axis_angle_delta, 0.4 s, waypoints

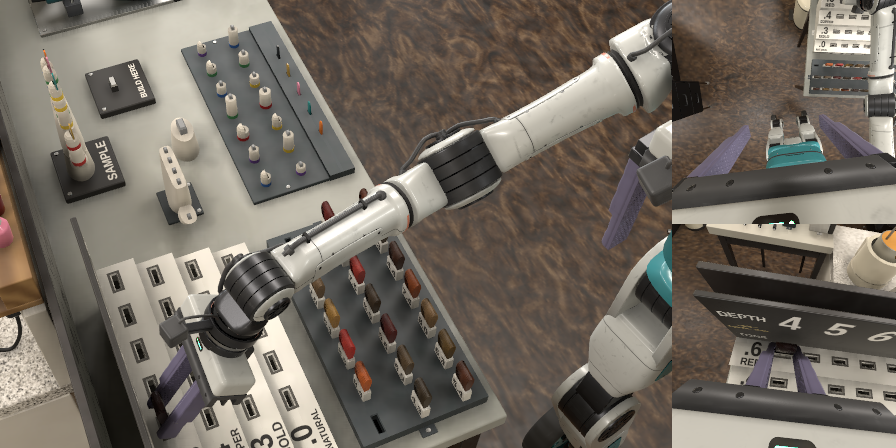R 765 -317 902, 53 -10 -84, -19 -98 0, 33. L 372 12 1297, 0 0 -100, 0 -100 0, 128. Camera 869 206 1991, -33 -48 -81, -83 56 1

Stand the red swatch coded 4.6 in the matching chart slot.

right position: 0.0 -0.1 -1.2; rotation: -0.38 -0.90 0.22 0.1; gripper: 0.0
left position: 0.0 0.0 0.0
